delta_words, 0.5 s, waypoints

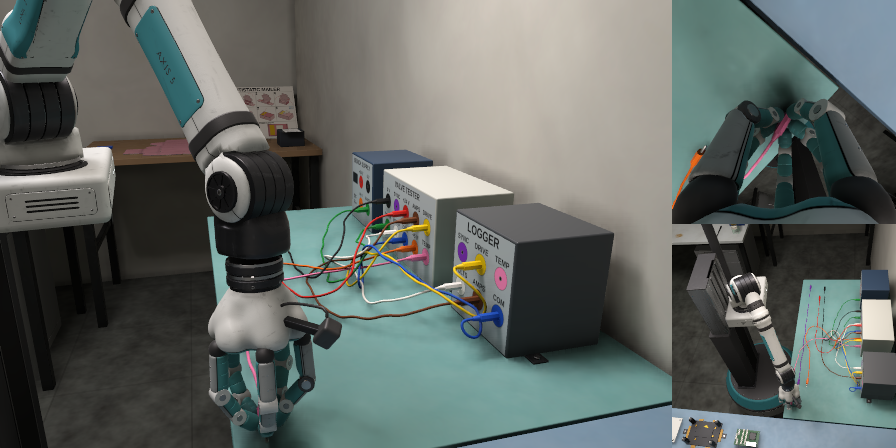R -82 371 501, 2 99 -10, -100 3 5, 15, tips 0 -14 145, 18 -5 146, 8 11 145, -9 15 146, -16 -7 146. Base. Camera 393, 0 29 96, 100 1 0

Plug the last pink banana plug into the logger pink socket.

R left 7 up 36 away 28 close 9t500519487i471509479m484478480r517474478l530512477 B500500500
